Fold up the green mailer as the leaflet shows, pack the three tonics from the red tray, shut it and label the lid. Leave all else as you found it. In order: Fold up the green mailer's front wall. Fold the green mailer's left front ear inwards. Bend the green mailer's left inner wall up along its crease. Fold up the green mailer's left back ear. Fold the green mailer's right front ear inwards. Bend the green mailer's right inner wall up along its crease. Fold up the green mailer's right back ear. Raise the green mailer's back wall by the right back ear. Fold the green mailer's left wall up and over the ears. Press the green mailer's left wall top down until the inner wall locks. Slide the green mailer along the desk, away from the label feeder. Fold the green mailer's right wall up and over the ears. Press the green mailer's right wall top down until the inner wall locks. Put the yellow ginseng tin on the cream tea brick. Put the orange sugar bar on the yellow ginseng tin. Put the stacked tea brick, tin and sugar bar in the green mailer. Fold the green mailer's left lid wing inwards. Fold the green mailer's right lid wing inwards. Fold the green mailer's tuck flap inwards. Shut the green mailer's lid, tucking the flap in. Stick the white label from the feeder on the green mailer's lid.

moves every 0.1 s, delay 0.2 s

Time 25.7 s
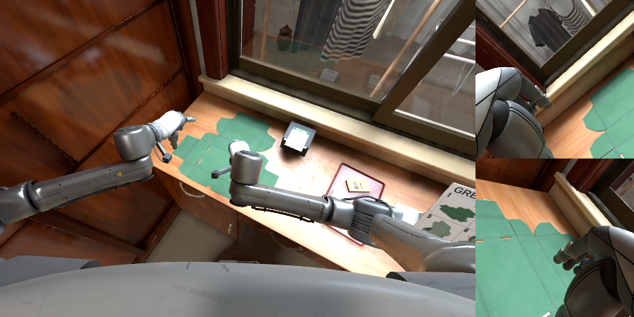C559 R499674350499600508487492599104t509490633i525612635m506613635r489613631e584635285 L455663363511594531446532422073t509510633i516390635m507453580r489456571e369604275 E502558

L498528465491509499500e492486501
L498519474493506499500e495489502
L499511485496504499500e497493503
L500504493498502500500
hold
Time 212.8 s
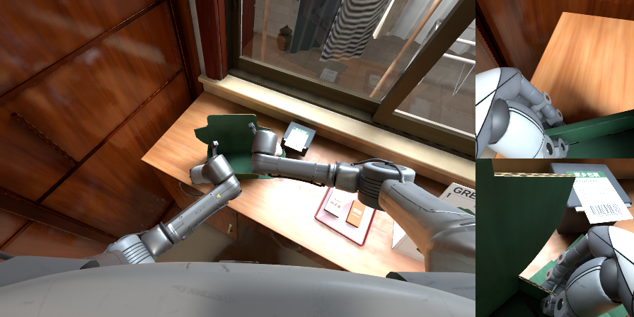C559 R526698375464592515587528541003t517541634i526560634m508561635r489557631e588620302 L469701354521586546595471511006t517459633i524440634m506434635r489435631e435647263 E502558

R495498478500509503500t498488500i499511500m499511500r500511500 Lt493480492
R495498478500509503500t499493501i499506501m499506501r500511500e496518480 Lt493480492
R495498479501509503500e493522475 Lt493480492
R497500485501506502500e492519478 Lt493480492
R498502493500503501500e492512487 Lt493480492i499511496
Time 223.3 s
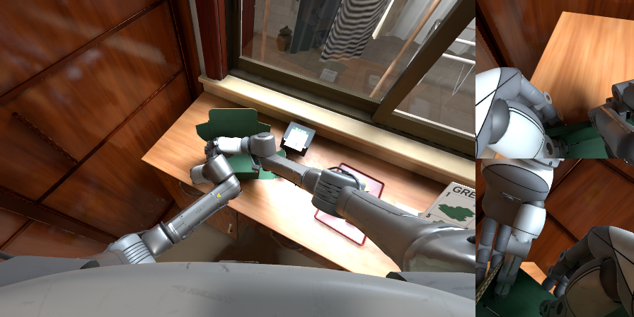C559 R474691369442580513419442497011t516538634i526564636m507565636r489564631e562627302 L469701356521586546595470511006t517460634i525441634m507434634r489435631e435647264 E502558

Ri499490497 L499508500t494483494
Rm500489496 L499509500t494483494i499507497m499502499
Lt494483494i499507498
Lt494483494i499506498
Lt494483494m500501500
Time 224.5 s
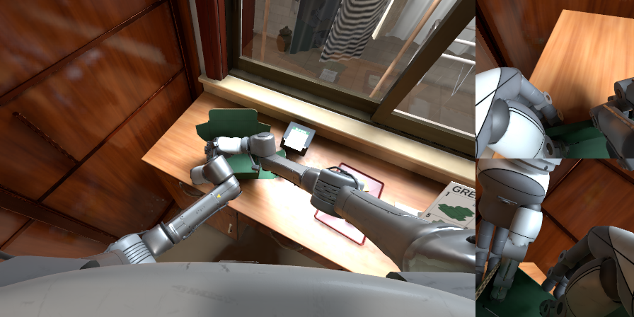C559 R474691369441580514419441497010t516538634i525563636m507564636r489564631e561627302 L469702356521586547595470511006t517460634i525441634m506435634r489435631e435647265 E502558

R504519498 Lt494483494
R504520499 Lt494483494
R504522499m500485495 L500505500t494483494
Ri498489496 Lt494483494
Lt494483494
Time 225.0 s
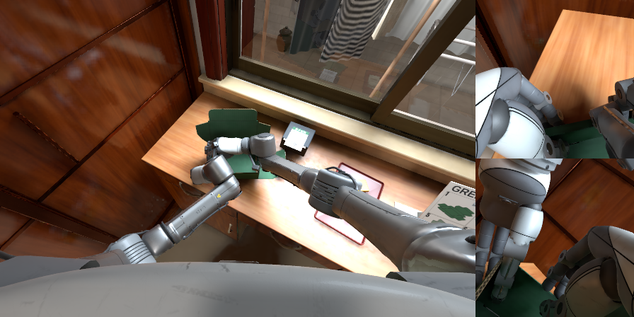C558 R474692370440579514420440497011t516538634i525564636m507566635r489564631e559627303 L469702356521586547595470511006t517460634i525441633m506434634r489435631e435647265 E502558

Ri498488496m499483495 Lt494483494
Lt494483494
Rm499482495 Lt494483494
Ri498488496 L499506500t496474489i498511496m500504498r500502499
Ri498487496 Lt496471487i497513495m500505498r500503499
Rm499481494 L499507500t496470487
L499508500t496470486
Rm499480493 L500509500t496470486
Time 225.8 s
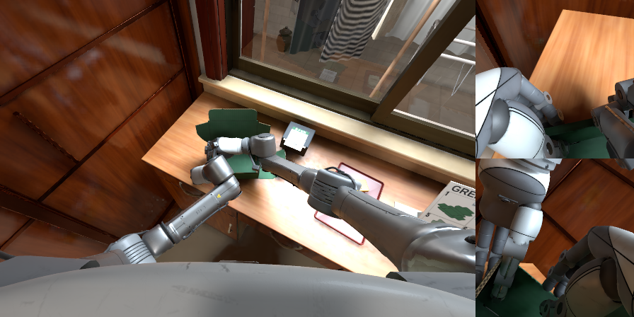C558 R474692370440579514420440497011t516538634i525564636m507566636r489564631e559627303 L469702357521586547595470511005t517460634i525441634m507435633r489435631e435647265 E502558

Ri499486495 Lt496470486
Rm499479493 L499510500t503470487
L499511500t503470487
Lt503470487
Ri497487495m498479493 L499511500t503470487
Lt503470487
Lt503470487
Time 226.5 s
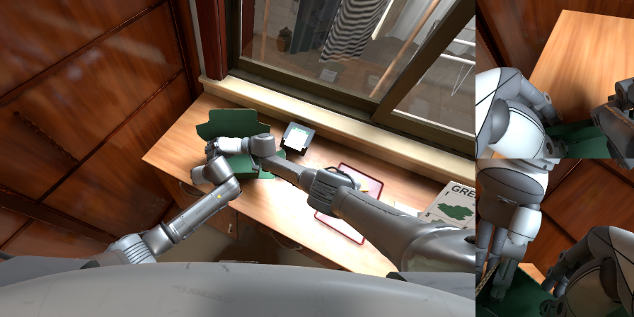C558 R474692370440579514420440497010t516538634i525563635m507564635r489564631e559627303 L469703357521585547595470511005t517460634i524441634m507435633r489435631e435647266 E502558

Lt503471487
Lt501486495i499506498m500502499r500501500
Rm502480493 L499509500t500501500i500500501m500500501r500499500e497500502
L499507500i500499500m500499500
L500504501
Rm497479492 L500501500t500499499i500499499m500498499r500498500
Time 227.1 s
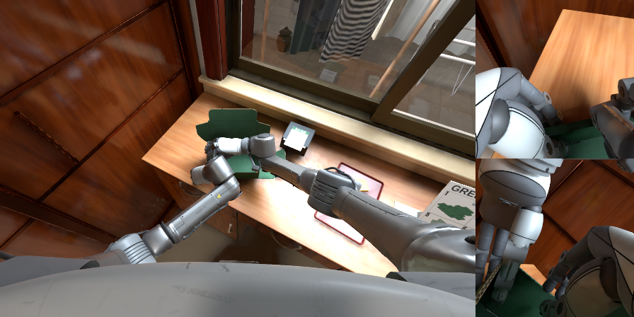C558 R474691370440579514420440496010t516538634i524563635m507564636r489564631e560627303 L469703357521586547595470511008t517462634i525440634m507435634r489435631e434647266 E502558

Ri499489496 L500499500500501500500t500500499i500498500m500498500r500497500
L500498500t499505499i500494500m500494500r500493500
Rm494479492 L500496500t499509500i500492501m500493501r500491501
Ri498490497 L501496500t498510500i500492501m500495501r500495501
L501497500t499508501m500498502r500499501
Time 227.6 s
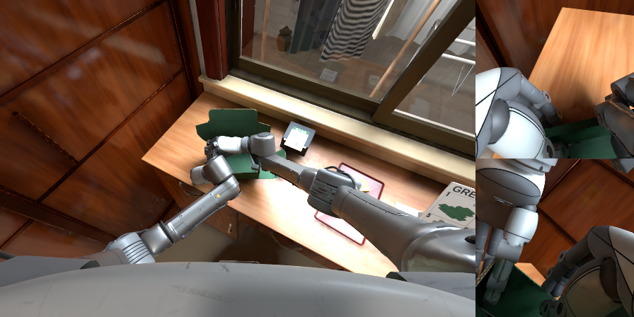C559 R474691370440579514420440497008t516538634i526561635m511563635r489564631e560627302 L469703356522586546595470511015t516465633i525436634m507431633r489430630e434647265 E502558

Ri498491497 L500498501t500502501i500497501m500500501
L500499501t500498501m500501501
hold
Ri498491496m495478491
Ri498492497
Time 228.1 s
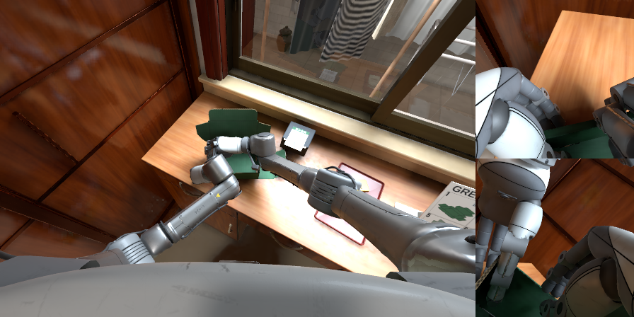C559 R474691370440579514420440497009t516538634i525561635m510564635r489564631e560627302 L469701356522586546595470511027t515472635i525429635m507428635r489427632e434647265 E502558

hold
Ri499492497
L500502503
Ri500492497m498477491
hold
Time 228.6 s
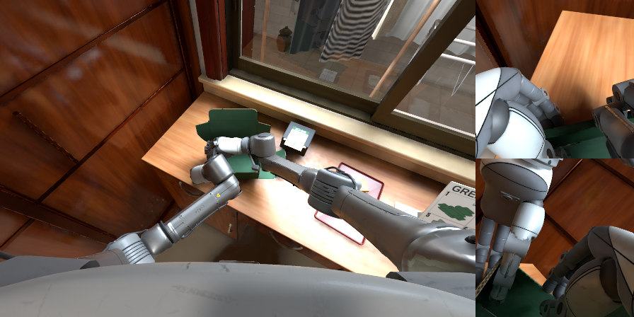C559 R474691370440579514420440497009t516538634i524562635m507564635r489564631e560627303 L469701356522586546595470511026t515470635i525429635m507428635r489427632e434647266 E502558

hold
Ri500493498
hold
R504519499
R503516499
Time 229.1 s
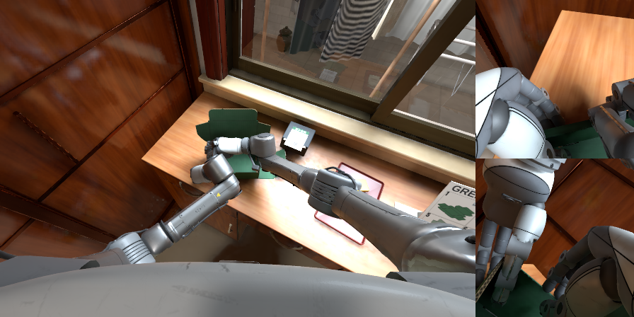C558 R474691370440579514420440496009t516538634i524562635m506564635r489564631e560627303 L469701357522586546595470511026t515470635i525429635m507428635r489427632e434647266 E502558

R503513499m500477490
R503511499
R503508500
R503506500i500496499
R503503500i500497499m502482491
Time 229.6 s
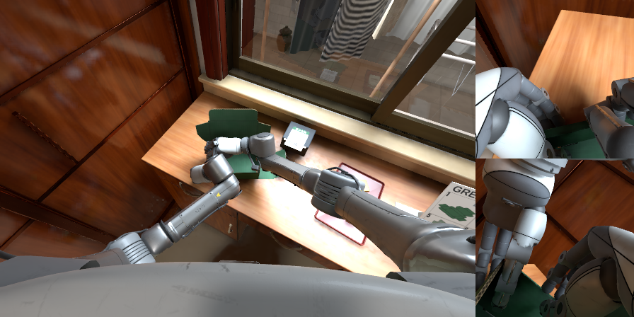C559 R473691368442580513419441496006t516538634i524560635m504560635r488564631e563627302 L469701356522586546595470511026t515470635i525429635m507428635r489427632e435647265 E502558

R503501499i500501500m502486492
R503497499i500502500m501489494
R503493498i500505501m500493496 Lt500499499
R502489498i501505501m500501500
R501488498i500504501m501513506
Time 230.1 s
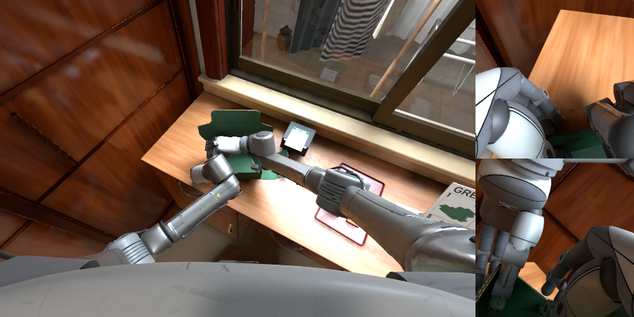C559 R474690368444582513417444498000t516537634i524558634m505546628r488564631e567627301 L469701355522586546595470511027t515471635i525429635m507428635r489427632e434647263 E502558

Ri500502501m501511505
R501497499m501511505
Rm501508503
hold
R500499498 Lt500499500i500502500m500502500r499503500
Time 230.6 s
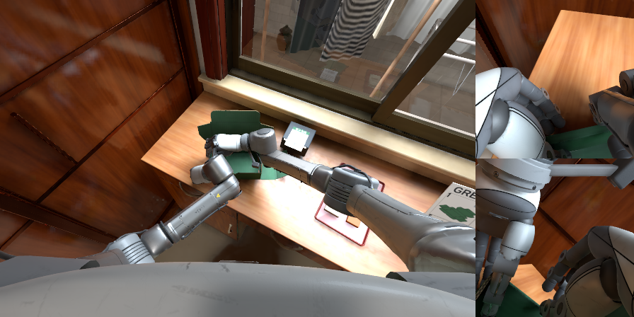C559 R474686367444582513417444498007t516538634i525563635m506558634r489564631e570626301 L469701355522586546595470511026t515471634i525429635m507428635r489427632e434647263 E502558

R503494497 L501500499t501496500i500505500m500505500r499505500
R507490497 L502499499m500505500r500506500
R510488497 Lt501496500i500505500m500505500r500506500
R510488497 L502498499t501496500i500505500m500505500r500506500
R509487497 L502498500i500505500m500505500r500506500
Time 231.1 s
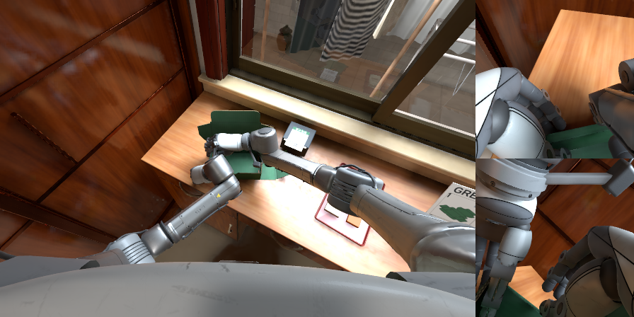C559 R476683367444582513417444498009t516538634i525563635m506563635r489564631e575625301 L470701355522586546595470511019t516468634i525433635m507433635r489433632e435647263 E502558

R509488497500501500500 L503499500t501496500i500505500m500506500r500506500
R512490496499503500500 L502499499t500501500i500505500m500506500r500501499
R514493495497506500500 L502498499i500505500m500501500
R517495496496509499500 L502498499i500506500
R519497495495511498500 L500499499t501490498i499503498m499503498r501500500
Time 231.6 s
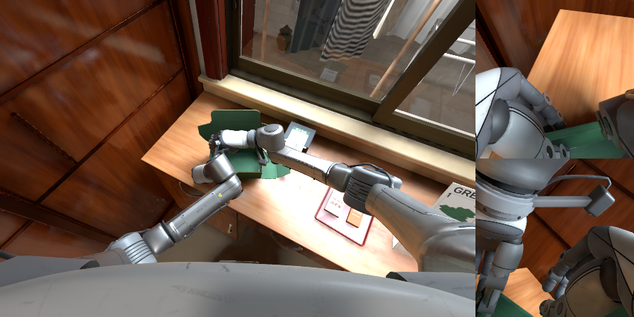C559 R482677365445582514417444503009t516538634i525563635m506563635r489564631e585624300 L471701355522586546595470511011t516467634i525441636m507439636r488439631e435647264 E502558

R520497495495512498500 L492499498t502481495i498507496m499507497r500501500
R520498495495512498500 L485499497t503473490i498510494m499509496r500502499
R520499496495512498500 L481499497t503475491i498511495m500509496r500503499
R520499497495512499500 L480499497t502480493i498510496e485499497
R521501500497512499500 L480499497t502479492i498511495e484498497
